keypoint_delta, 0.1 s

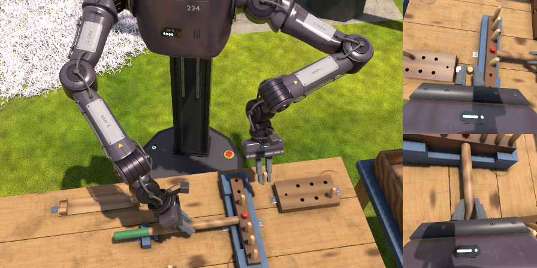R -18 1208 567, 57 81 -14, 14 -26 -96, 23. L 201 1132 685, 10 80 -59, -98 -1 -18, 15. Camera 1250, 1 80 60, 100 -1 0

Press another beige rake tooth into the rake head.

R501500500504494479498506522 L456502492516501504487500498
